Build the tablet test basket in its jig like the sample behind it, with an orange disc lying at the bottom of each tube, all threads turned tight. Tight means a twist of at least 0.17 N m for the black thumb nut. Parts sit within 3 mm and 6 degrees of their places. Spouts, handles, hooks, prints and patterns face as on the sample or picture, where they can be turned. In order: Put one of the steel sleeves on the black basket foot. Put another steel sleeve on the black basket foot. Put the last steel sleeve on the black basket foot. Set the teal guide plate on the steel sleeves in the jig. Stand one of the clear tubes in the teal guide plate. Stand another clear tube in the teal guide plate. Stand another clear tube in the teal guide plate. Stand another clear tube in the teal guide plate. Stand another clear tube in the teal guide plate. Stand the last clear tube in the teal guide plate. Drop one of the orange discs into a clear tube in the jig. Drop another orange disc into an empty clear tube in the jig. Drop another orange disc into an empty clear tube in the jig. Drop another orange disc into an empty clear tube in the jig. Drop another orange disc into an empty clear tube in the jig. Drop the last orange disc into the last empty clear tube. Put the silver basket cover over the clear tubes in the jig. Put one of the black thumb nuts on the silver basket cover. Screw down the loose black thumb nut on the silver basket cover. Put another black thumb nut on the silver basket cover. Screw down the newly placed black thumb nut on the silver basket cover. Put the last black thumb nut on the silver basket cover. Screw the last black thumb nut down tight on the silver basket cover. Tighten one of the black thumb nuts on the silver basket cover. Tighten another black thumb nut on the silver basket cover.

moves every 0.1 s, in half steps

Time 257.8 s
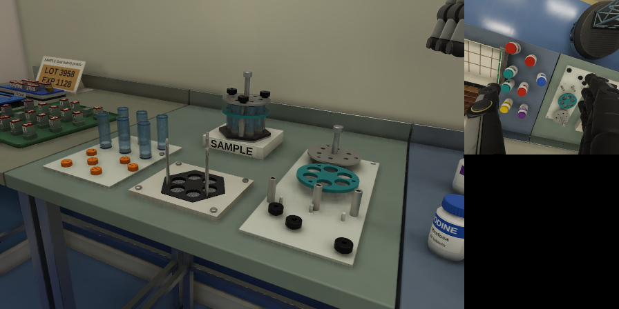C522 R573501329500600500402500521152t500408676i530590678m500590678r470590678e509348280

hold
Ri500503499r500503499
Ri500513494r500513494
Ri500520490r500520490
Ri500528483r500528483
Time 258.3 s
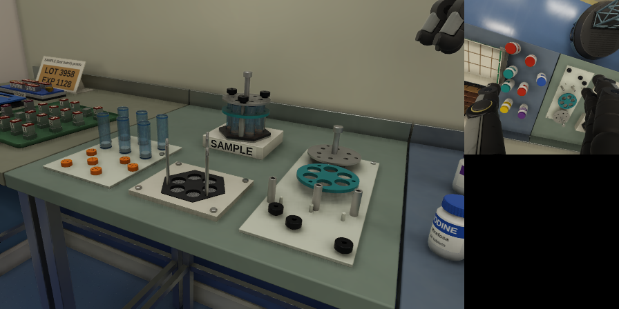C522 R573501329500600500402500521152t500408676i530602673m500590678r470602673e509348280

Ri500522485r500522485
Ri500512491r500512491
Ri500506495r500506495
Ri500503497r500503497
hold
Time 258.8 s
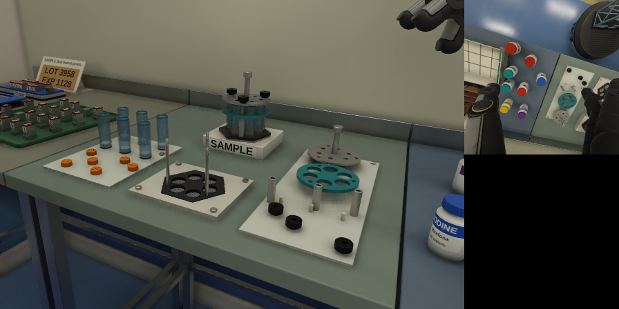C522 R573501329500600500402500521152t500407676i530623659m500590678r470623659e509348280

R497502503t500504500m500497500
R494506508500498500500t500507500m500493500
R489512517500494500500t500510500m500490500
R484516523499492502500t500510499m500490499
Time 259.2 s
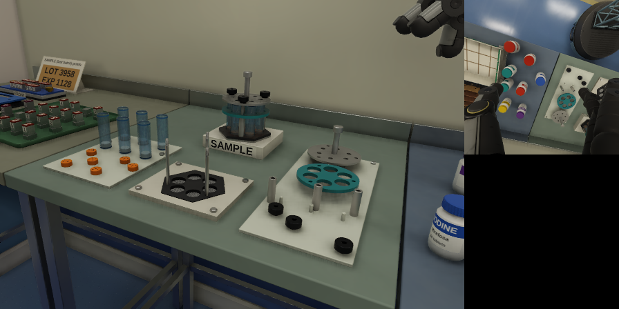C522 R573502330500600500402500520148t500413676i530621660m500585679r470621660e509349281

R479522530501492503500t500510499m500490499
R474526537501490503500t500508500m500490500
R471530542501490503500t500507500m500490500
R471530544499488502500t500506500m500489500
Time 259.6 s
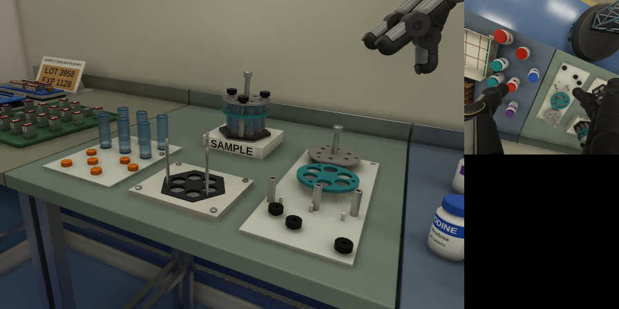C522 R568507337498600500401498513124t500424676i530621660m500572678r470621660e511352285

R471530542499488502500t500507500m500489500
R471530542501488503500t500507500m500489500
R470532540501488503500t500508499m500489500
R471530542501488503500t500508500m500488500
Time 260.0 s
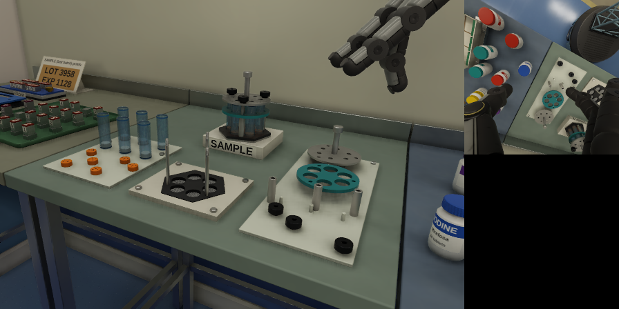C522 R561515347497600500400496503101t500432676i530621660m500557678r470621660e514356292

R471530544499490502500t500509500m500488500
R469530543499488502500t500509500m500488500
R470532541499488502500t500509500m500488500
R473532539501488503500t500509500m500488500
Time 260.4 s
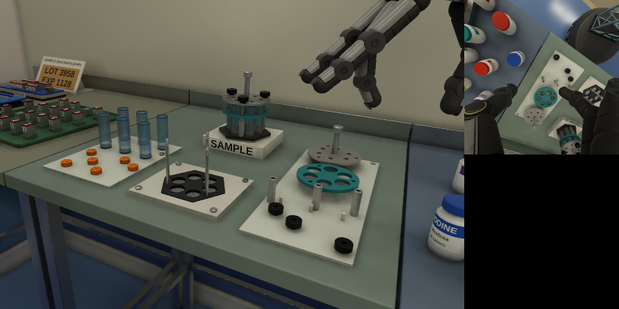C522 R555520355495600499400495496080t500441676i530621660m500544678r470621660e516361299

R476536537501490503500t500509500m500488500
R477538534499492502500t500510500m500488500
R482538527500494500500t500511500m500489500
R486536518500494500500t500511500m500494500
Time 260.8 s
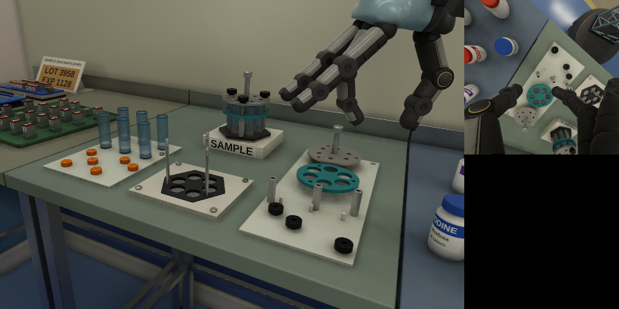C522 R550529363494600499401493488052t500453676i530621660m500528678r470621660e518367305

R491532511t500512500m500495500
R494532508500498500500t500512500m500496500
R494534508500498500500t500512500
R495534507500498500500t500513500
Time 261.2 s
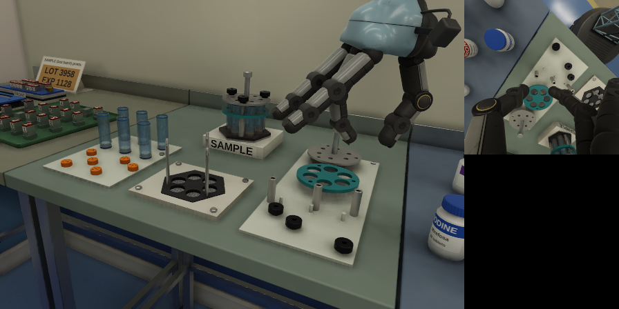C522 R548537366493600499401493486034t500466676i530621660m500523678r470621660e519373309

R497530503t500503499m500496499
R499522502t500508497i500501499m500486495r500501499
R500512500t500503500i500504497m500500501r500504497
Rt500501500m500501501
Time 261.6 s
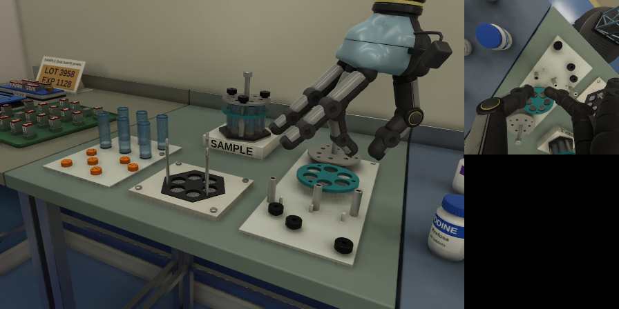C522 R548542366493600499401493485017t500474675i530621661m500515676r470621661e520377310

Rt500506499i500501499m500495499r500501499
Rt500502501i500502498m500504501r500502498
hold
R502512501
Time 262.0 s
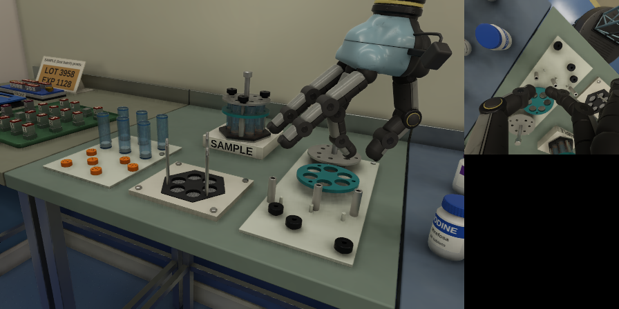C522 R548542366493600499401493485019t500476676i530624658m500519678r470624658e520377310

R504528502
R506544502m500501500
R508550501
R506554500
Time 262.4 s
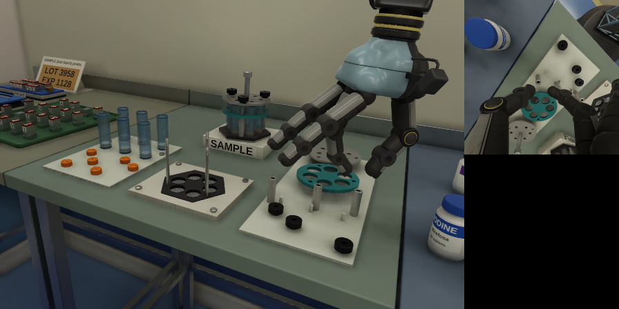C522 R549550366493600499401493486022t500476676i530625657m500522678r470625657e520385311

R504552502
R502548501
R500544500
R500530500
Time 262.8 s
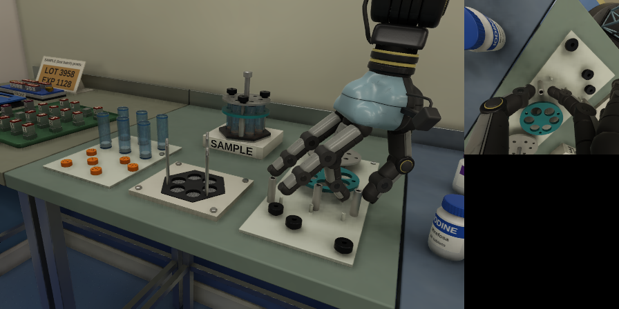C522 R550561366493600499401493485022t500476676i530625657m500522678r470625657e520395313

R498512499
hold
hold
Rt500501500m500499500
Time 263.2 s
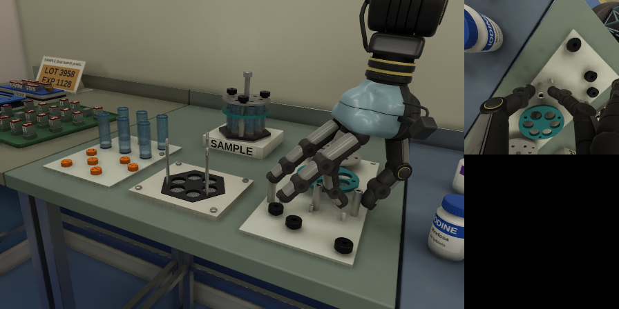C522 R550563366493600499401493485022t500476676i530625657m500522678r470625657e520397313

Rt500505500m500496500
Rt500506500m500495500
Rt500506500m500494500
Rt500506500m500494500
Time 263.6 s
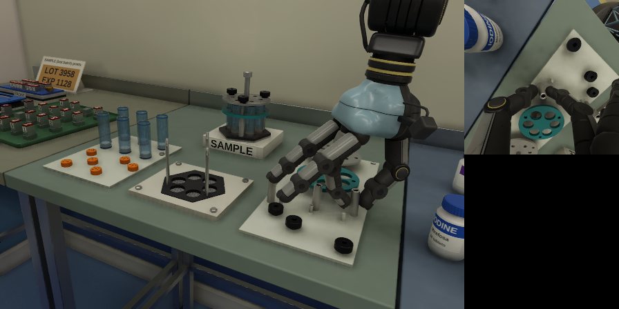C522 R550563366493600499401493485011t500482676i530625657m500516678r470625657e520397313

Rt500506500m500494500
Rt500502499m500498499
Rt500505497i500497503m500491496r500497503
Rt500509496i500493506m500485493r500493506
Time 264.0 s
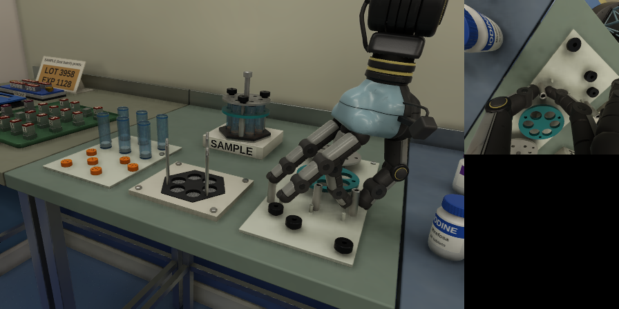C522 R550563366493600499401493485008t500483676i530624658m500515678r470624658e520397313

Rt500511495i500493506m500482492r500493506
Ri500492506r500492506
R500488500t500512496i500492506r500492506
R500470500i500492506r500492506
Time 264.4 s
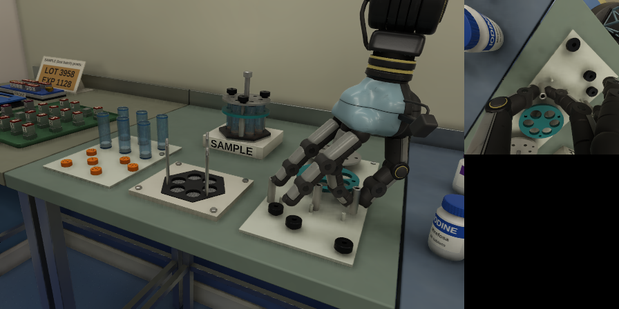C522 R550561366493600499401493486006t500484676i530614666m500514678r470614666e520396313

R493452501i500492505r500492505
R481442503500504500500t500511495i500492505r500492505
R458444506500512500500i500492505r500492505
R430454512499522502500i500492505r500492505
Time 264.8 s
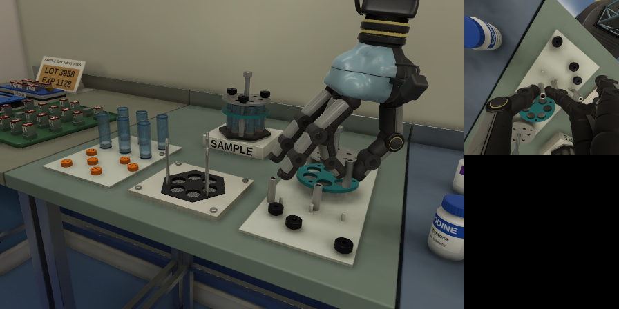C522 R544550367494600499401494492006t500484676i530604672m500514678r470604672e520383314

R410466514499526502500
R402472517499528502500
R400472517499530502500
R398472516499530502500
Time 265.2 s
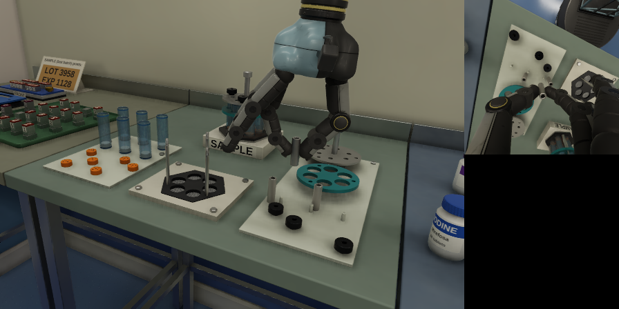C522 R523543371494600501401494514006t500484676i530600675m500514678r470600675e518368327

R410476512499526502500
R431482510499520502500
R444486509499516502500e474468573
R447488508500516500500e466470586
